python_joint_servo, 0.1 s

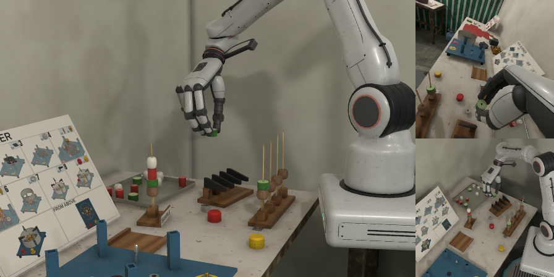R joints 44 22 97 -115 -99 103, 471 -227 222, -16 12 -98, 56 83 1, 21, tips 21 43 176, 34 86 178, 9 85 177, -14 58 87, -31 57 78. Torso joints 530. Base. Camera 278 1291 522, 13 -97 -21, -99 -13 0
arm.servo_j([0.766, 0.382, 1.686, -1.998, -1.720, 1.795])
arm.gripper.move(0.021)
arm.move_thumb(0.021, 0.043, 0.176)
arm.move_index(0.034, 0.086, 0.178)
arm.move_middle(0.009, 0.085, 0.177)
arm.move_ring(-0.014, 0.058, 0.087)
arm.move_little(-0.031, 0.057, 0.078)
torso.move(0.530)
base.move(0.000, 0.000, 0.000)

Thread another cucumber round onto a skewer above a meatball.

arm.servo_j([0.776, 0.293, 1.781, -2.010, -1.819, 1.750])
arm.gripper.move(0.007)
arm.move_thumb(0.022, 0.047, 0.175)
arm.move_index(0.033, 0.084, 0.178)
arm.move_middle(0.009, 0.083, 0.177)
arm.move_ring(-0.015, 0.058, 0.086)
arm.move_little(-0.030, 0.057, 0.079)
